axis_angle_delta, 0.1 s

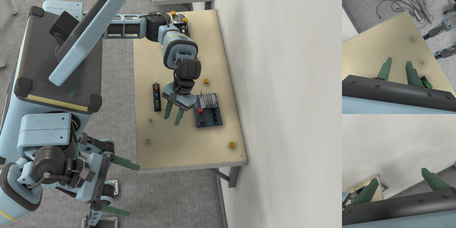R 289 -451 342, 85 -15 -51, -25 -96 -13, 110. L 420 -66 78, -30 -33 -89, -74 68 0, 36. Base. Camera 386 -881 1272, 2 57 -82, 100 -8 -3

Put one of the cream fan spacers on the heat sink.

left position: -2.1 -0.3 0.0; rotation: -0.52 0.44 0.73 8.9
base: 0.0 0.0 0.0
